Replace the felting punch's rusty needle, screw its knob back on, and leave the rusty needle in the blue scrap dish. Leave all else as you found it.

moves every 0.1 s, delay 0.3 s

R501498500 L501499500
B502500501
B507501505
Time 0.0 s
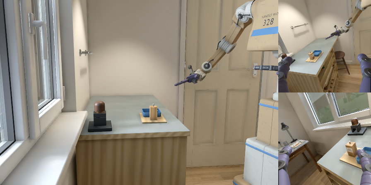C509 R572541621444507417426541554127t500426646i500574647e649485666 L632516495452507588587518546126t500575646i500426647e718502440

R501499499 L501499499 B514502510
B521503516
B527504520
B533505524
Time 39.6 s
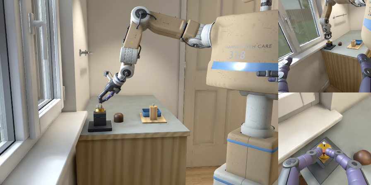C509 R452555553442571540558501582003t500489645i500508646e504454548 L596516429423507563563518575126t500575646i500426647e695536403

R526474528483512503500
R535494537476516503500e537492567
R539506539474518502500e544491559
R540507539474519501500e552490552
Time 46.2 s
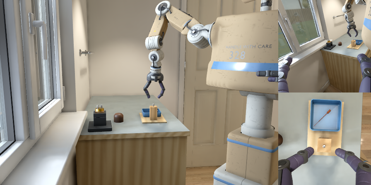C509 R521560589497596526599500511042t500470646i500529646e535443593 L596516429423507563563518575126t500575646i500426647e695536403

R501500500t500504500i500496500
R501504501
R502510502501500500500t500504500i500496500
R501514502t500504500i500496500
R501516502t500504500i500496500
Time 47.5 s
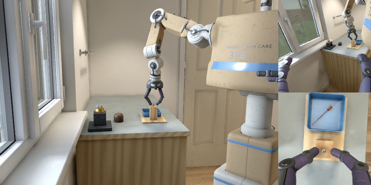C509 R521570590498596527599500511020t500482646i500519646e529453594 L596516429423507563563518575126t500575646i500426647e695536403

Rt500504500
Rt500504500
Rt500504500
Rt500504500
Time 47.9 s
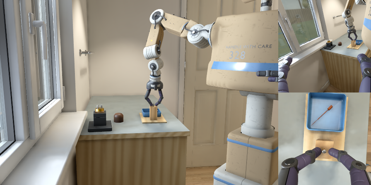C509 R521571590497596527599500511013t500487646i500516646e529453594 L596516429423507563563518575126t500575646i500426647e695536403

Rt500501499i500497499
Rt500505497i500490497
Rt500509495i500484494
Rt500510495i500484493
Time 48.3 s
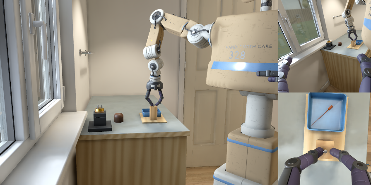C509 R520571590497596527599500511011t500491646i500517646e529453594 L596516429423507563563518575126t500575646i500426647e695536403

Rt500508496i500488495
R502499501t500508497
hold
Rt500509496i500488495
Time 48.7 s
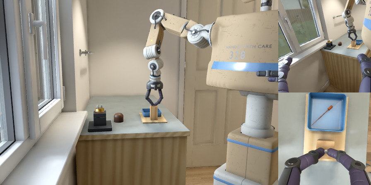C509 R521571590497596527599500511003t500493644i500512644e529453594 L596516429423507563563518575126t500575646i500426647e695536403

Ri500487495
Rt500510496
R501494500i500486494
R501488500i500485494
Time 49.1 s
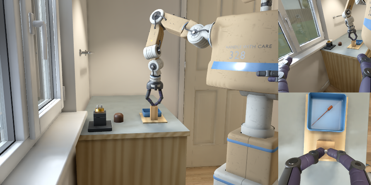C509 R521571590497596527599500511003t500493644i500512644e529453594 L596516429423507563563518575126t500575646i500426647e695536403

R502480500
R502473500
R501463500
R501452500
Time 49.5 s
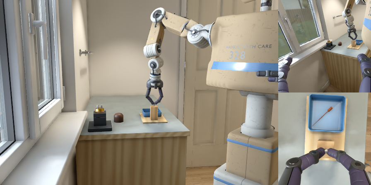C509 R521567590497596527599500511003t500493645i500512645e531449594 L595516429423507563563518575126t500575646i500426647e695536403

R497447498500499500500
R491447494499496500500e534468491
R479460487499492499500e519491502
R463476480499487499500e495508505
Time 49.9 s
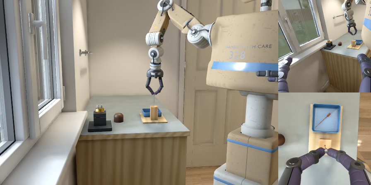C509 R520548590497596527599500512003t500493645i500512645e543434590 L596516429423507563563518575126t500575646i500426647e695536403

R453490476499484499500e474514498
R450495474499483499500t500511495e467511491
R450496472499482500500e466510486
R451496473499482501500e469509484
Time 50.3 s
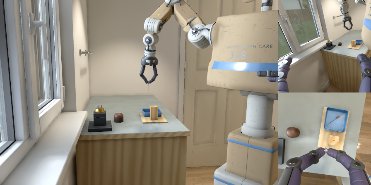C509 R507537583494597525596499528003t500493645i500512645e543433590 L596516429423507563563518576126t500575646i500426647e695536403

R452495473499482501500
R451495473499482501500
R451495473500482501500
R450495473500482502500
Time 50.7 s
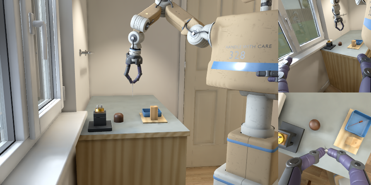C509 R485535571488597521586499552002t500494645i500512645e529437583 L596516429423507563563518576126t500575646i500426647e695536403

R451497473500482502500
R452498474500482502500
R460505478501485502500
R475517487501491502500
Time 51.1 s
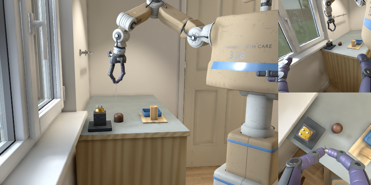C509 R464534560483597518570499571002t500494645i500512645e518440571 L595516429422507563563518576126t500575646i500426647e695536403

R489522495500495502500
R497519499
R501513500
R501508500
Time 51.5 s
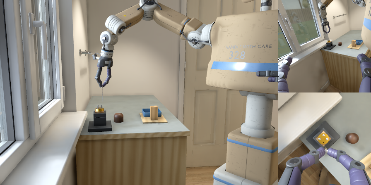C509 R452541553480597516558499581002t500494645i500512645e511445561 L595516429423507563563518576126t500575646i500426647e695536403

R501504500
hold
hold
hold
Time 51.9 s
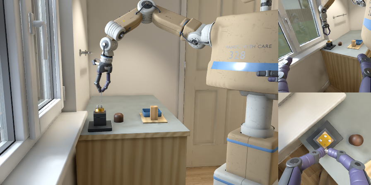C509 R451545553479596516558500582002t500494645i500512645e509447561 L596516429423507563563518575126t500575646i500426647e695536403

hold
R502500501
R502502502
R502503502
R502502500
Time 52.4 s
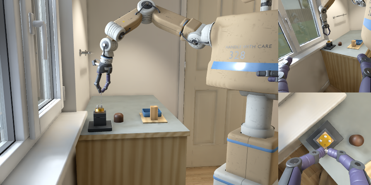C509 R451546553479596515558500582002t500494645i500512645e509448562 L596516429423507563563518575126t500575646i500426647e695536403

R502502500
R502502500
hold
R501499500
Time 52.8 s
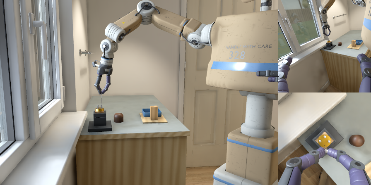C509 R451548553479596515558500582002t500494645i500512645e509449562 L596516429423507563563518575126t500575646i500426647e695536403

hold
hold
R502505500
R502513500
R502521500
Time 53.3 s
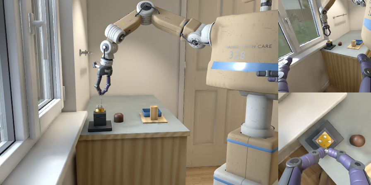C509 R451548553479596515558500582002t500494645i500512645e509449562 L596516429423507563563518575126t500575646i500426647e695536403

R502524499
R501524499
R501521500
R502515500
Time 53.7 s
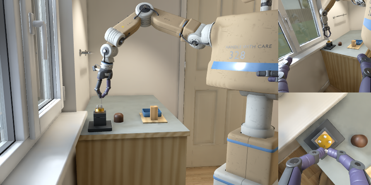C509 R452555553479596516558499582002t500494645i500512645e506454560 L596516429423507563563518575126t500575646i500426647e695536403

R502511500
R502506500
R502503500
R501501500
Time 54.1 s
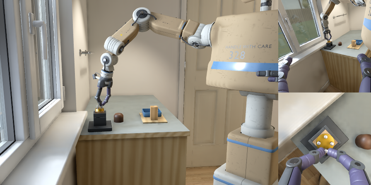C509 R451564553479596516558499582002t500494645i500512645e504459559 L595516429423507563563518575126t500575646i500426647e695536403

hold
hold
hold
Rt500505498i500492497
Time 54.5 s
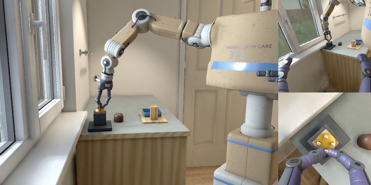C509 R451566553479596516558500582002t500494645i500512645e504459558 L596516429423507563563518575126t500575646i500426647e695536403

R502499500500501500500t500499500i500499500
R502498500t500498500i500502500
R502496500500500500500t500496500i500504500
R502489500t500486500i500511500
R503481500500498500500t500473500i500524500
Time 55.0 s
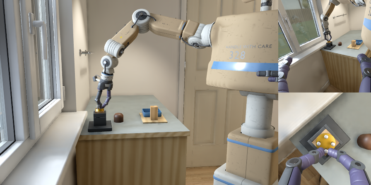C509 R452566553479596516559500581005t500492645i500513646e504459558 L596516429423507563563518575126t500575646i500426647e695536403

R508475505500494498500t500467501i500533501
R512474514501487496500t500463501i500539501
R518484530501474491500t500473500i500526500
R523497543501463488500
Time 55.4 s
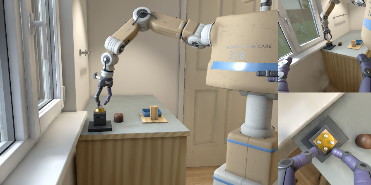C509 R453560553479597515555499583049t500468646i500533646e506455561 L595516429423507563563518575126t500575646i500426647e695536403

R524508548500460488500
R524515548499459488500i500501500
R522525543498463490500
R519533536497468492500
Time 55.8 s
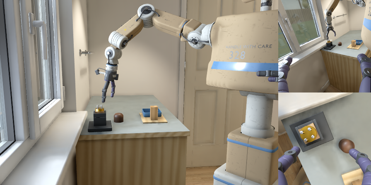C509 R461558569488599508511494599101t500441646i500559646e512452573 L596516429423507563563518575126t500575646i500426647e695536403

R514532526498478495500
R509527517499486497500
R506520509499491499500
R505514505500495500500
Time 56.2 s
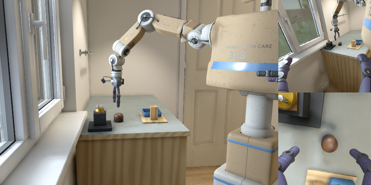C509 R469571584498600501467499594102t500441646i500559647e512460578 L595516429423507563563518575126t500575646i500426647e695536403

R503506503500498500500
hold
hold
hold
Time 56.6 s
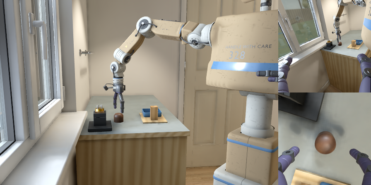C509 R470577587500600500458500591102t500441646i500559647e511465579 L596516429423507563563518575126t500575646i500426647e695536403

hold
R501509500t500507500i500494500
R501519500t500513500i500488500
R501525501i500488500
R501524500i500488500
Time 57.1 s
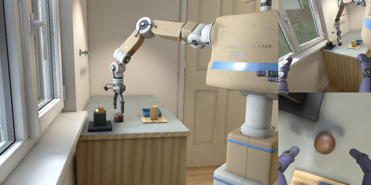C509 R470579586500600500458500591100t500442646i500558647e510467579 L596516429423507563563518575126t500575646i500426647e695536403

R501516500t500503500i500488500
R502508500t500503500i500488500
Rt500505500i500488500
Rt500507500i500488500
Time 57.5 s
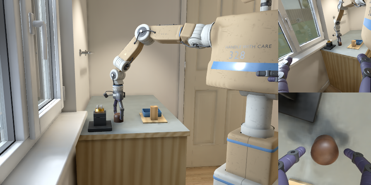C509 R470589587501600500458500591074t500454646i500544647e509476577 L595516429423507563563518575126t500575646i500426647e695536403

Rt500510500i500495500
Rt500512500i500495500
Rt500501500i500498500
Rt500506499i500484496
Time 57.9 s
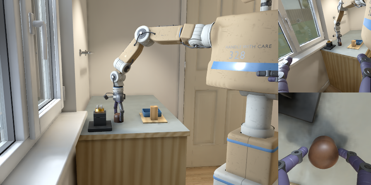C509 R470590587500600500458500591055t500461646i500531647e509476577 L596516429423507563563518575126t500575646i500426647e695536403

R502497500t500514496i500470490
R502491500t500523494i500464486
R501482500t500524494i500467488
R500473499500499500500t500525493i500466487
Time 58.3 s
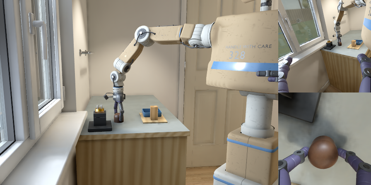C509 R470590587500600500458500591051t500462646i500529646e509476578 L595516429423507563563518575126t500575646i500426647e695536403

R500466498500498500500
R498456495500495500500t500525494
R496449491500492500500
R491449485500487500500
